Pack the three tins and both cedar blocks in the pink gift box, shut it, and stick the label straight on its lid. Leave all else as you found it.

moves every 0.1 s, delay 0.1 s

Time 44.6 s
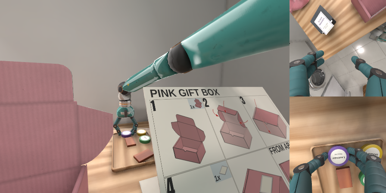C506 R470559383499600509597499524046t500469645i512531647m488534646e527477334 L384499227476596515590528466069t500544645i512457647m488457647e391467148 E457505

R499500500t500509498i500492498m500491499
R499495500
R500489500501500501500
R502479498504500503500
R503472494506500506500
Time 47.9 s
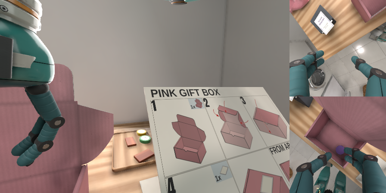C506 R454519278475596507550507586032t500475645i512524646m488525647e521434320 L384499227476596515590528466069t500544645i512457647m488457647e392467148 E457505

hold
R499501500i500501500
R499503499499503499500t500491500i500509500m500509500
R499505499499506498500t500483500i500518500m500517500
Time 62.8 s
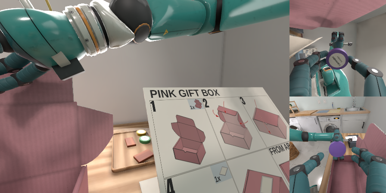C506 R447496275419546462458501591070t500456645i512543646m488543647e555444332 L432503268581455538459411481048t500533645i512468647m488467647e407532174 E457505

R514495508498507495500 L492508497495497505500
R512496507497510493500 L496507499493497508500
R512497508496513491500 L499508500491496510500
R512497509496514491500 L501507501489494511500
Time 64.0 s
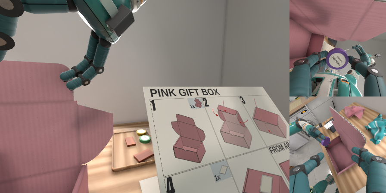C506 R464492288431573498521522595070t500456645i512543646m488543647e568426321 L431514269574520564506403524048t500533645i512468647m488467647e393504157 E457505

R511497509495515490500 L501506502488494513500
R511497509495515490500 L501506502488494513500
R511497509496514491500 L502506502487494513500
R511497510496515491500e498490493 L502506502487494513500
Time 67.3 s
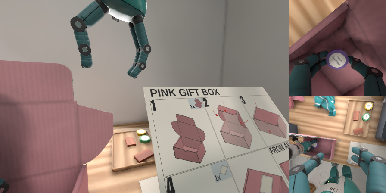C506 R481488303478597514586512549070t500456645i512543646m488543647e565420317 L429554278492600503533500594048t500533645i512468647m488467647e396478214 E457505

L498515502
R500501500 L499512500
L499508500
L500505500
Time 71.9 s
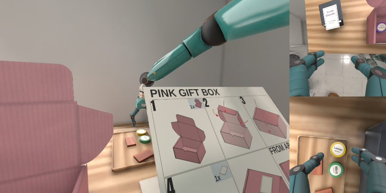C506 R492547385489597523590500544070t500456645i512543646m488543647e553455336 L388509232477596517595518525068t500543645i512458647m488457647e395452148 E457505

R497506503494500497500t500502500i500499500m500499500
R496509504492500496500i500499500m500499500
R496511504491500496500i500501500
R498514503493500497500
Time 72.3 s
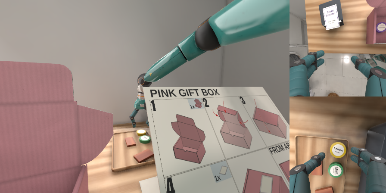C506 R490550386494599513590500544065t500459645i512541646m488541647e546461337 L388509232477596516595518526068t500543645i512458647m488457647e395452148 E457505

R499515502
R499514501499500499500
R498510500
R495505497
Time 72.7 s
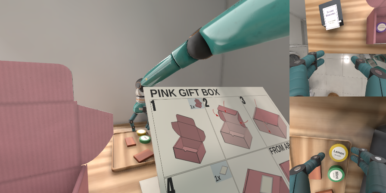C506 R490556387497600508590500544065t500458645i512541646m488541647e542466337 L388509232477596517595518526068t500543645i512458647m488457647e395452148 E457505

R492501496
R491500496
R491500496
R491500496
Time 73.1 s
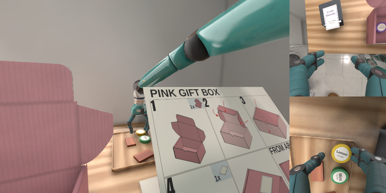C506 R487556385497600508590500544065t500458645i512541646m488541647e540467337 L388509232477596517595518526068t500543645i512458647m488457647e395452148 E457505

R493500497
R498501499
R501502501
R502504501
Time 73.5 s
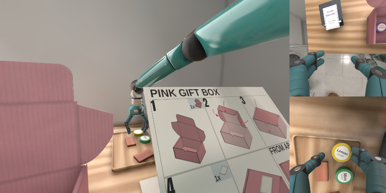C506 R484557384497600508590499544065t500458645i512541646m488541647e539467337 L388509232477596517595518526068t500543645i512458647m488457647e395452148 E457505

R501505500
R500505500
R500504500
hold
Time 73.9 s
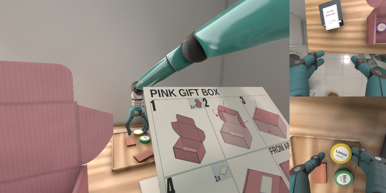C506 R485559384497600508590500544065t500458645i512541646m488541647e539468337 L388509232477596517595518526068t500543645i512458647m488457647e395452148 E457505

hold
R499500502t500503500i500497500m500498500
R498500503t500511500i500489500m500489500
R499500502t500512500i500488500m500488500
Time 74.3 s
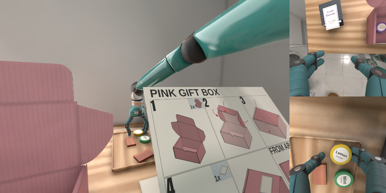C506 R484559385497600508590500544059t500462645i512538647m488538647e538469337 L388509232477596517595518526068t500543645i512458647m488457647e395452148 E457505

Rt500512500i500488500m500488500
Rt500502500i500499500m500499500
Rt500505499i500498499m500497499
Rt500508497i500495498m500495498
Rt500509498
Rt500509498i500492499m500492499
hold
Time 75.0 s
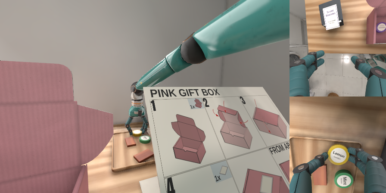C506 R484559385497600508590500544047t500468645i512532646m488533647e538469337 L388509232477596517595518526068t500543645i512458647m488457647e395452148 E457505

R500499500
R500495500t500509498
R500488500501500501500e502489499
R501479497504500502500
R502471493507500504500
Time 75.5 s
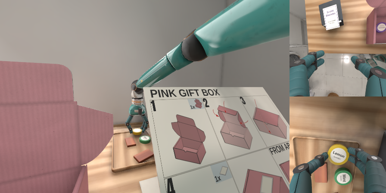C506 R484554385495599511590500544047t500468645i512532646m488532647e541464336 L388509232477596517595518526068t500543645i512458647m488457647e395452148 E457505

R504464485509499505500
R504457476509497505500
R503459467506496504500
R502464461503495502500
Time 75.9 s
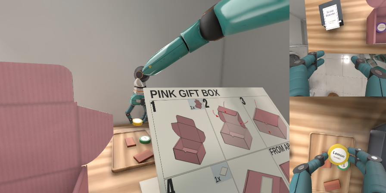C506 R486537375487596523588501547047t500468645i512532646m488532647e555448333 L388509232477596517595518526068t500543645i512458647m488457647e395452148 E457505

R502466459501494500500e527482491
R502465459500494500500
R502467459500494500500
R500467457500494500500
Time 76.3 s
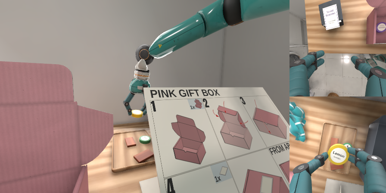C506 R487521357484596524584501554047t500468645i512532646m488532647e566440329 L388509232477596517595518526068t500543645i512458647m488457647e395452148 E457505

R497469457500494500500
R495470456499494500500
R493472456498494500500
R490473456498494500500
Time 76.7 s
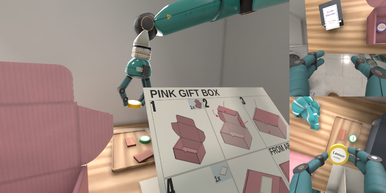C506 R486508338481596522579501562047t500468645i512532646m488532647e570435326 L388509232477596517595518526068t500543645i512458647m488457647e395452148 E457505

R488475455498494500500e493482492
R487477454498494500500
R486483453497494500500
R484490452497494500500
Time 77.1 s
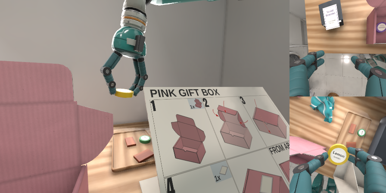C506 R481498317479596518573503569047t500468645i512532646m488532647e565427323 L388509232477596517595518526068t500543645i512458647m488457647e395452148 E457505

R482500452497494501500
R481509453497494501500e469488495
R480518456497495501500e463491495
R479524459497496501500e458495495
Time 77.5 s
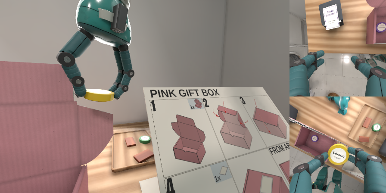C506 R473502297476596513567506574047t500468645i512532646m488532647e551422320 L388509232477596517595518526068t500543645i512458647m488457647e395452148 E457505

R476529464497495501500e454501496
R471529468498495501500e451502493
R467530473498495501500 Le501497500
R463530478499495501500
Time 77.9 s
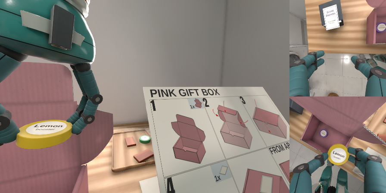C506 R460515282476597508561509579047t500468645i512532646m488532647e528423316 L388509232477596516595518526068t500543645i512458647m488457647e395452148 E457505

R460527484500495501500
R458529488501494500500
R457525492501494500500
R461523493501495500500
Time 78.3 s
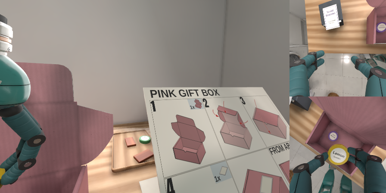C506 R442527275475597507554508584047t500468645i512532646m488532647e508433311 L388509232477596516595518526068t500543645i512458647m488457647e395451148 E457505

R471517495501497500500
R481511497501498500500
R490505499 L500500500
hold
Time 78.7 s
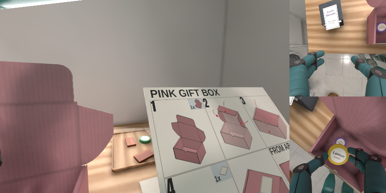C506 R433533273476597507551507586047t500468645i512532646m488532647e500439308 L388509232477596517595518526068t500543645i512458647m488457647e395451148 E457505

hold
hold
hold
R498509502500500498500
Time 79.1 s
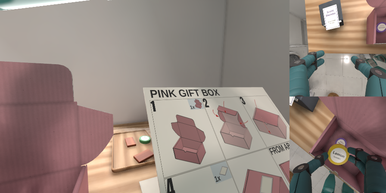C506 R433533273475597507551507586047t500468645i512532646m488532647e500439308 L388509232477596517595518526068t500543645i512458647m488457647e395451148 E457505

R495519505500500496500
R492526507500501495500
R490529507501501494500e483522493
R491529506501500495500e484522493
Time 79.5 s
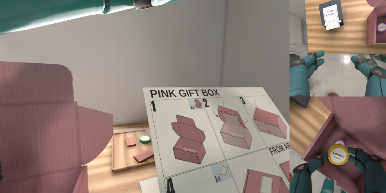C506 R430544276483598508552502585047t500468645i512532646m488532647e494448306 L388509232477596516595518526068t500543645i512458647m488457647e395451148 E457505

R493527505501500497500e488521495
R495523504500500498500e491518497
R497518502
R499514501
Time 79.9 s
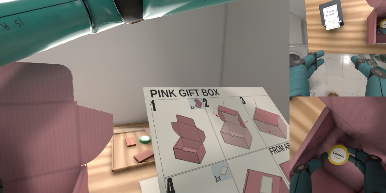C506 R427554278487599508552500585047t500468645i512532646m488532647e490456305 L388509232477596516595518526068t500543645i512458647m488457647e395451148 E457505

R499509501
hold
hold
hold
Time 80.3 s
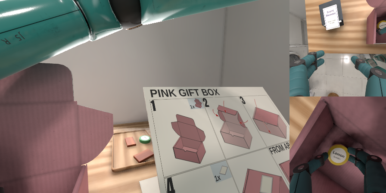C506 R427556278487599508552500585047t500468645i512532647m488532647e489457305 L388509232477596517595518526068t500543645i512458647m488457647e395451148 E457505

Rt500507499i500495499m500494499
Rt500502500i500498500m500498500
Rt500499500i500501500m500501500
Rt500498500i500502500m500502500
Rt500497500i500504500m500504500
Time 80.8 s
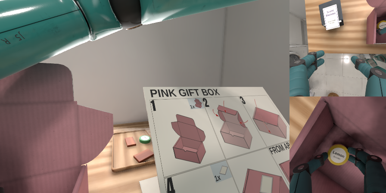C506 R427556278487599508552500585051t500466646i512534647m488534647e489457305 L388509232477596517595518526068t500543645i512458647m488457647e395451148 E457505

Rt500496500i500504500m500505500
Rt500490500i500509500m500509500
Rm500507500
hold
hold
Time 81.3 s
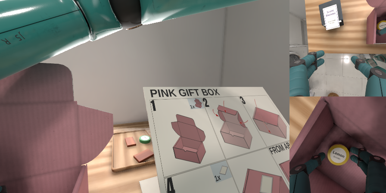C506 R427556278487599508552500585067t500457646i512542647m488542647e489457305 L388509232477596517595518526068t500543645i512458647m488457647e395451148 E457505

hold
hold
R500490500
R501479499
R504469497500500502500
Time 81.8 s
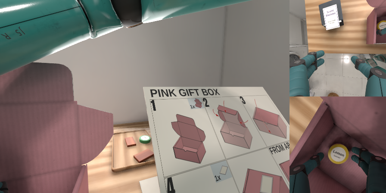C506 R427551278486599508552500585070t500456646i512543647m488543647e490454305 L388509232477596517595518526068t500543645i512458647m488457647e395451148 E457505

R509464494500500504500
R514459491499500507500
R520458490499499508500
R528460495500497505500e531464508
